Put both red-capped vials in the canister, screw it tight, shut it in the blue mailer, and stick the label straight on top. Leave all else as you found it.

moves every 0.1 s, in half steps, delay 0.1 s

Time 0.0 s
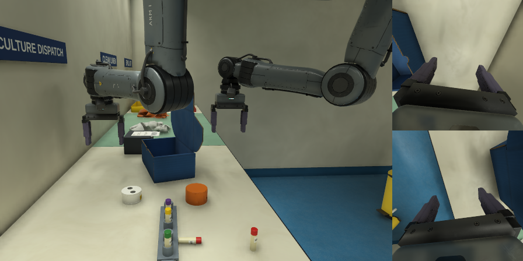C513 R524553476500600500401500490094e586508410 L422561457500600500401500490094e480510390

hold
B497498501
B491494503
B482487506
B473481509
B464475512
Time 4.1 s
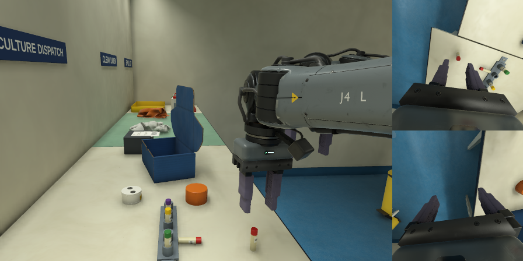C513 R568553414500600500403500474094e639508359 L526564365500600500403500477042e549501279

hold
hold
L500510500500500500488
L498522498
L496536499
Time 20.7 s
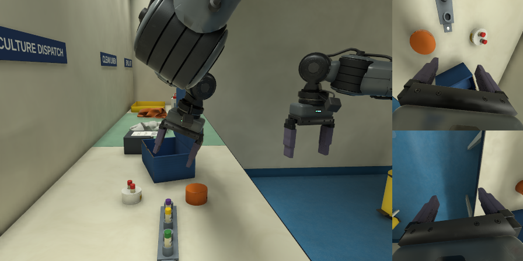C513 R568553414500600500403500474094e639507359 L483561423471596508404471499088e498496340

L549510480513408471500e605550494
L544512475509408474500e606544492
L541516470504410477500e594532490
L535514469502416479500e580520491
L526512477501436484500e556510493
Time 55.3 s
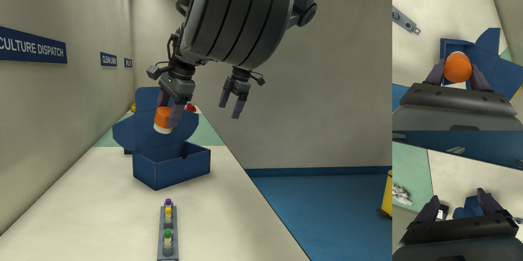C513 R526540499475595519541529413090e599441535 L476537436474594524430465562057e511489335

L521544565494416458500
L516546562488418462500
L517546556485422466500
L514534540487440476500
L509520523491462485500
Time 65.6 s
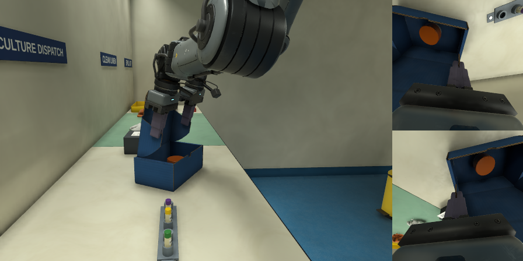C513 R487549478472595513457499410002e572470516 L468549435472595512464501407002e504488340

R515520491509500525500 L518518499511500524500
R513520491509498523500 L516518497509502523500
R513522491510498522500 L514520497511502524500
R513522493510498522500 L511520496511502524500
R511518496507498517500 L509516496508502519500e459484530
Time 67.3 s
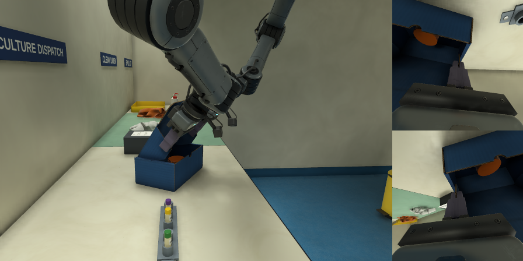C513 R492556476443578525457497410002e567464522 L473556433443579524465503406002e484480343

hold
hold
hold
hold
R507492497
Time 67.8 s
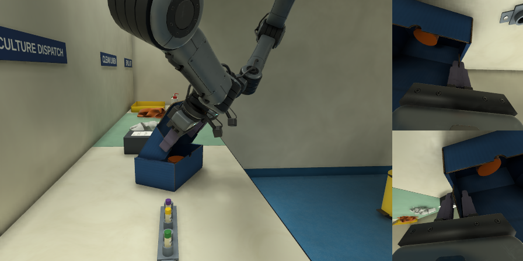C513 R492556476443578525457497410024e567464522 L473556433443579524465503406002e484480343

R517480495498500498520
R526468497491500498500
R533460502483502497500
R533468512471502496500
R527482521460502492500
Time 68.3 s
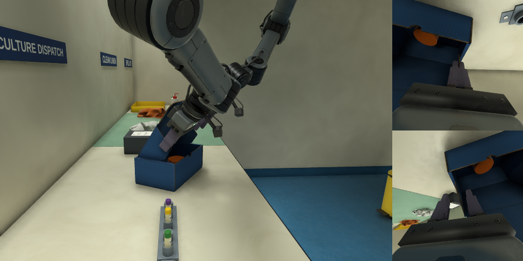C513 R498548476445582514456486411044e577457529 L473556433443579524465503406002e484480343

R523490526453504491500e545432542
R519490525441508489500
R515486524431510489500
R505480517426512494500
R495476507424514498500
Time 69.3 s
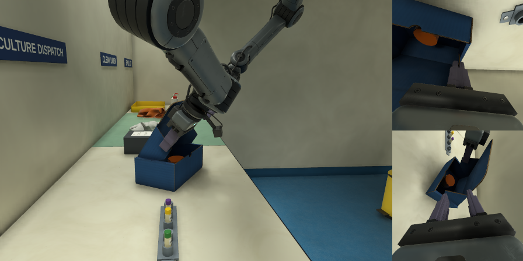C513 R500537483449548428438422492044e586443536 L473556433443579524465503406002e484480343

R490466502425494482500e454542483
R492468502429490481500
R491470496435488480486
R487476484452490485500e451546469
R482486469472494491500e466538472
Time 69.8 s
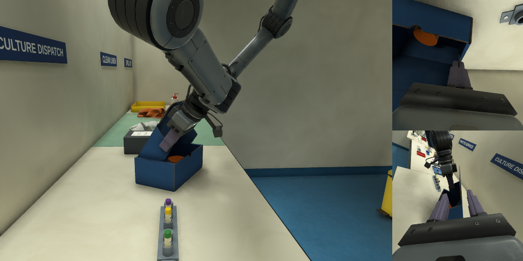C513 R497529482460505408425441529044e573456530 L473556433443579523465503406002e484480343

R483494456487496496500e481528477
R481496453496498499500e492524481
R484500460e499518486
R491500473e500510492
R495500487
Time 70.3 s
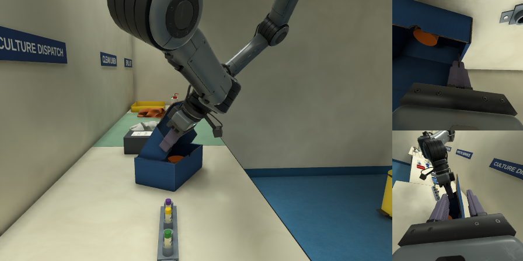C513 R493528472462500408423444532038e570461525 L473556433443579524465503406002e483480343

R499502496500500500462
hold
R500500500
hold
L500500500500500500522
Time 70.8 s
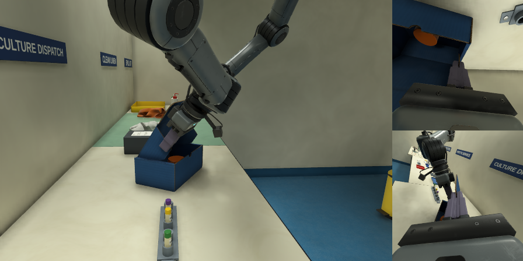C513 R492528471462500408423444532002e570462525 L473556433443579523465503406002e484480343

hold
hold
hold
hold
hold
L502500500
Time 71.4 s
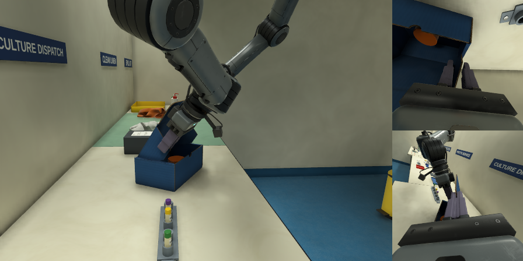C513 R492528471462500408424444532002e570462525 L473556433443579524465503406024e484480343

L507490497
L515478493
L519468480500506502500
L517462462500514502500
L496468440499528504500
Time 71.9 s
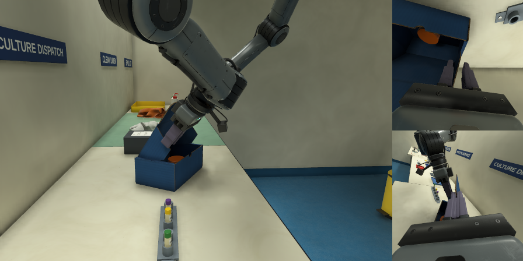C513 R492528471462500408424444532002e570462525 L477549428444578527460503408024e478476341

L472478430499544506540e461444381
L454486444499560506540e462424369
L447490470499572506540e458412390
L444490495500578508540e455414427
R500502500502500500500 L445490509500580508540e454420462
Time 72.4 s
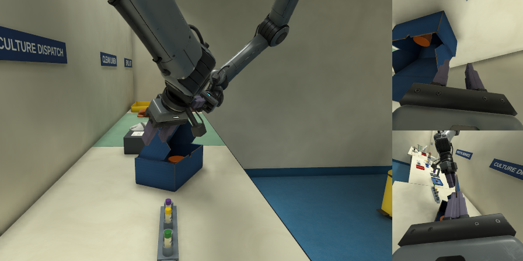C513 R492528471462500408424444532002e571462525 L465545417462575554417497445054e466457314

R502504500503500507500 L443492530500582508540e451434499
R506508497510500518500 L441494554500580510500e448452537
R511514496515500536500 L440496581500578510500e444468576
R515520495522500551500 L442496599500576508500e444474611
R515524495526500560500 L453494603502568508500
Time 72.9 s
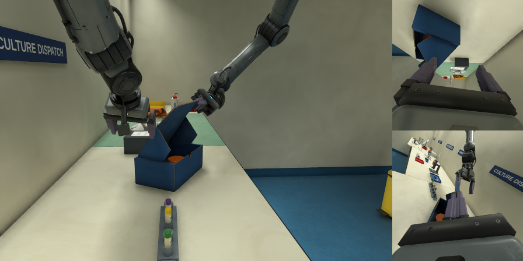C513 R495531470462499408440424525002e571462525 L450544434502573568402488515094e452445328

R513528495529500564500 L471496601503556506500
R511530494529500566500 L502504593501540504500
R507530497529502566500 L527508588501526504500
R504532499529502566500 L540512582500518502500
R502534500527500564500 L543512575500514502500e515512579
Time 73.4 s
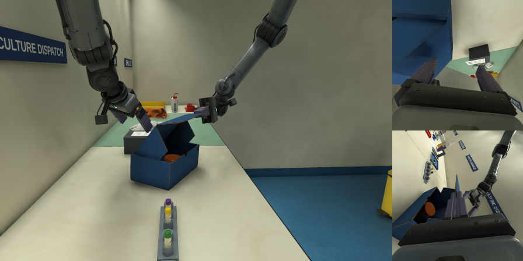C513 R498539469462500408496400502002e568463523 L451545459523573565414484549094e450446357

R494532501527500564500 L539514554500508502500e513508557
R492530502529500564500 L532514528500506502500e512512530
R490528502527502564500 L524512508e508510511
R486524501524500561500 L521510502
R486518501519500545500
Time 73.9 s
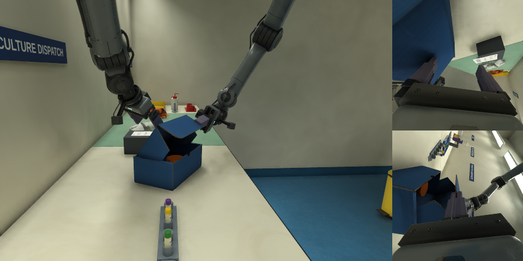C513 R496547470461500408552417479002e562468517 L458547467526573563418482554093e453448365

R487510498514500530500
R493504497507500515500
hold
hold
R503496493496498489500 L508506498
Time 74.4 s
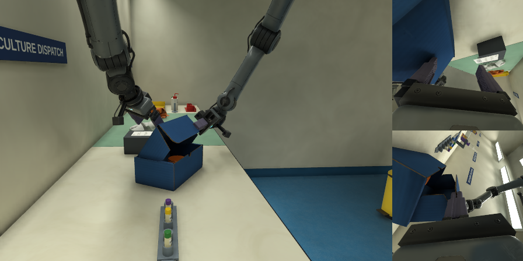C513 R495548471461500408563427474002e561470515 L458547467526573563418483554093e453448365

R508494490491498477534 L510508498
R518492486485498462500 L513510495
R526490485480498449500 L515510495
R526488487479498445500 L513510495
R524488495480500449500 L511510496
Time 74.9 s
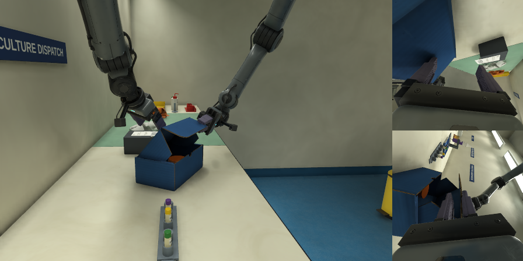C513 R500546468462500408532406486036e565467519 L461549466526573563417483554093e453449364

R523490512484500460500
R524490528491500473464 L506508497
R523484534507504484500 L506506497
R521474533525506491500
R516464519539508492500e562416565
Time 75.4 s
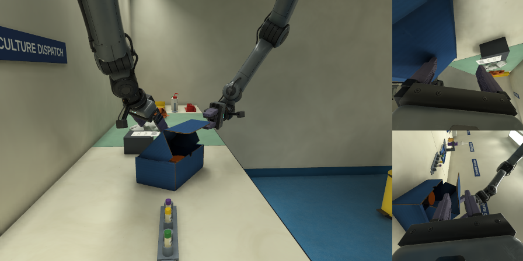C513 R506542474459510409509402485020e575459527 L461549466526573563417483553093e454450364

R506458499547512491500e563406561
R498462470553514490500
R489472443555514489500
R481482424557514489500
R480488416557514489500
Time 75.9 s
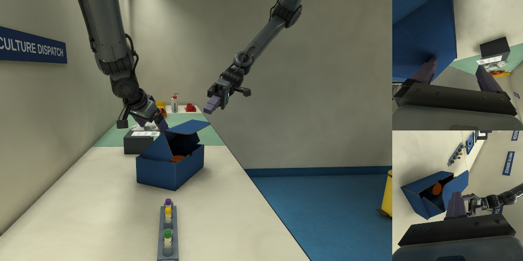C513 R504533464452555432495421439000e586442537 L462549466526573563417483554093e454450364

R478494417553512490500
R477504423547510491500e443550479
R480516439539508492500
R490532457527506493500
R499546474516504497500
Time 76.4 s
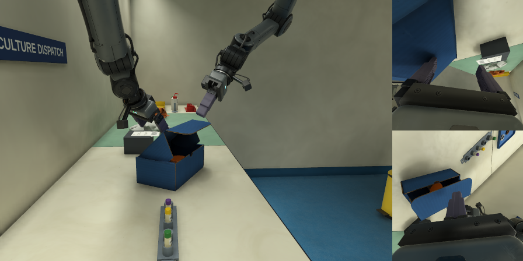C513 R499536446453580463483451415000e574454531 L462549466526573564417483553093e454450364

R502552489507502505500
R500554500506500511500
R493552505508500521500
R483548507512500530500
R478544510515500538500e509538464
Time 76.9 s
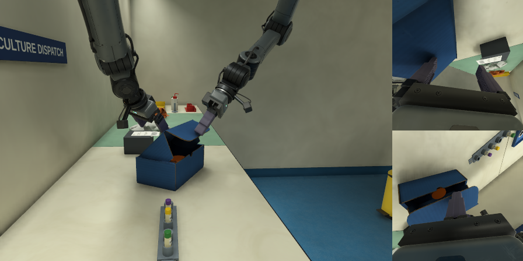C513 R497550445442575470490456411000e576463524 L462549466526573564417483553093e454450364

R472538514516502542500e502540459 L502504498
R469534516516502540500 L502504498
R470526514514502532500 L503506495
R478516512510502520500
R487508509506500511500
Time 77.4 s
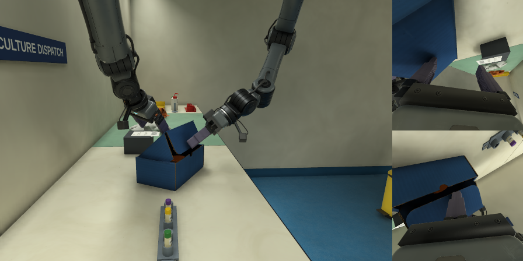C513 R490558448421557478502467406000e576472514 L462550466526573564417483553093e454450364

L504504497
hold
R498500502500502500500
hold
hold
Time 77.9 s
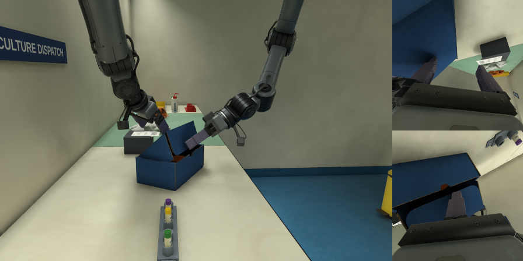C513 R489559448419555479503468405000e576473513 L462550466526573564417483553093e454450364

R501504504496502491500 L508508498
R505508505493502483500 L512512500
R513510506489502476500 L518520500
R525508503489502474500 L524526497500502500500
R544496504492502481500 L524528495
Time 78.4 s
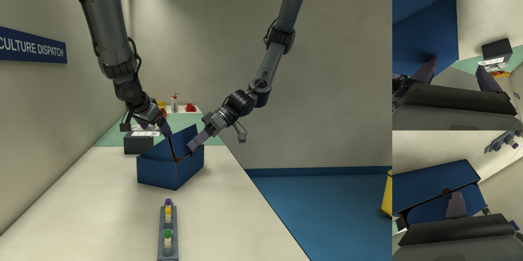C513 R493561449429566476496462408000e576470517 L465553466526573563417483554093e455452365

R562482504 L520526496
R572470516e539466535 L515524495
R568462534 L513522495
R556456546 L509520496
R550456547 L509520496
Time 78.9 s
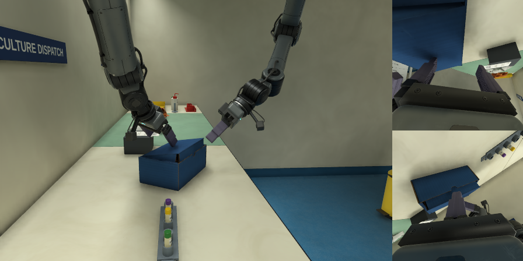C513 R509552455431568475494461408000e587460526 L468558465527573563418483554093e458456365

R539462545 L509522496
R532468541 L507520497
R520478529 L506516497
R514486518 L506510497
R505494507 L503498493
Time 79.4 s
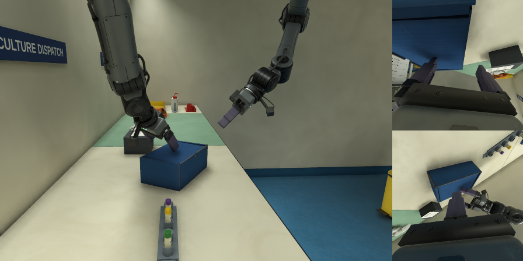C513 R517544465431568475494461408000e594448532 L469562464527572564418483554093e460458366

L502482489
L495458487e473470475
L489442488
L492448489
R502500500500500498500 L498466492
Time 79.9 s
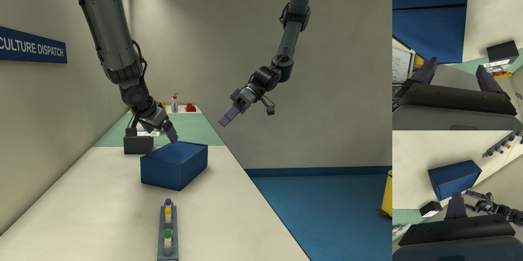C513 R517544465431568475495461408000e594448532 L469551461526573564417483554094e454451359

L499484496
L498494500
hold
hold
R487498515494506501536
R472494534488514502500
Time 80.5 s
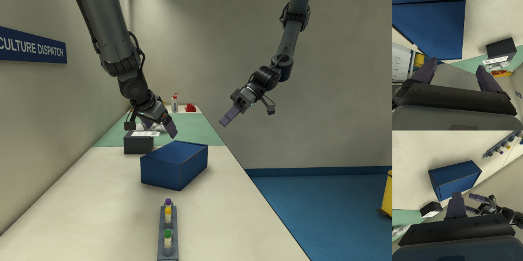C513 R517544465431568475494460409000e594447533 L468549461526573563418483554094e453450358

R453492560480526502500
R436490582470536502500e490486510
R427494596464542503500e485488509
R424496600462542505500e485496505
R423502598458542506500
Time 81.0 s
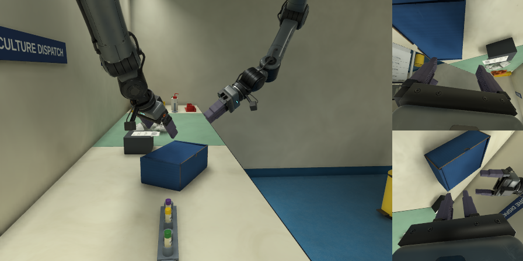C513 R501542486423561481470438427036e592445535 L468549461526573564418483554094e453450358

R422506601458540506500
R422512601457540508500
R423516598457538508500
R430522591457536508500
R435522586461532510500e461542477
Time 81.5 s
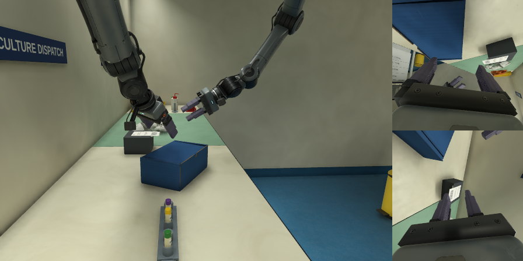C513 R480545513413548489456415472036e585453531 L469549461526573563418483554094e453450358

R453520564471524508500
R469514541480514504500
R487510519490508502500
R495504507498504500500
hold
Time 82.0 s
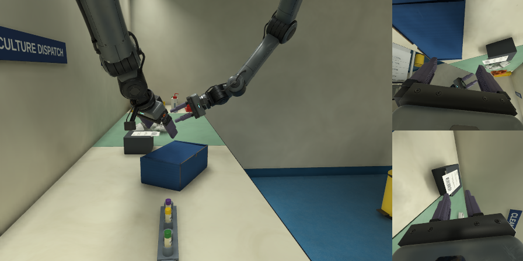C513 R471549526409542494458409497036e579459527 L468549461526573564418483554094e453450358

hold
R494512499
R484528499
R471546496
R461560497500502500492
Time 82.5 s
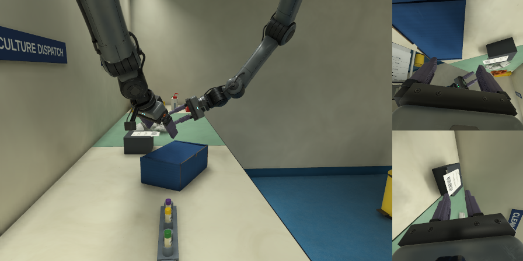C513 R468554526410542494458409497036e574464523 L469549461526573564418483554094e453450358

R457558498
R455546497
R457534498
R461524499
R471516499
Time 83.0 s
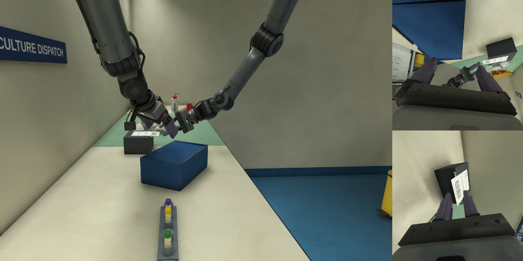C513 R456566525409542494458409497028e558474509 L468549461526573563418483554094e453450358

R480508500
R490504500
R498502500
hold
R502500500500500500472
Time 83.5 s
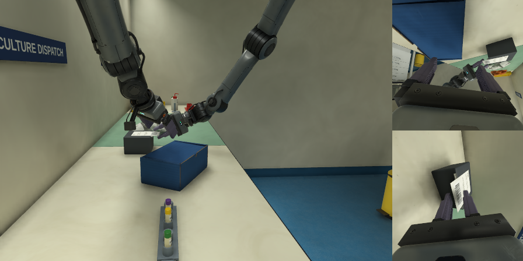C513 R453568525410542495458409497028e554475506 L469549461526573564418483554094e453450358

R500500500
hold
hold
hold
hold
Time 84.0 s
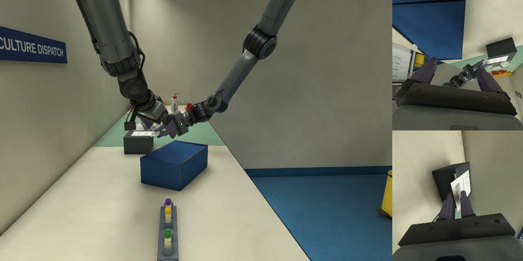C513 R453568525410542495458409497006e554475506 L468549461526573564418483554094e453450358

hold
hold
R506516501
R511510502
R519500502
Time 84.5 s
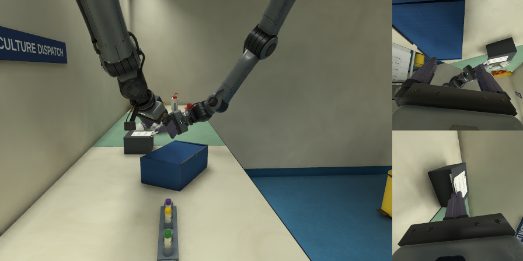C513 R452566525408540494460408497000e556475507 L468549461526573564418483554094e453450358

R533478502500500498500
R544452504499500506500
R536426505500500518500
R529416501497500527500
R524432499497500525500 L500500498
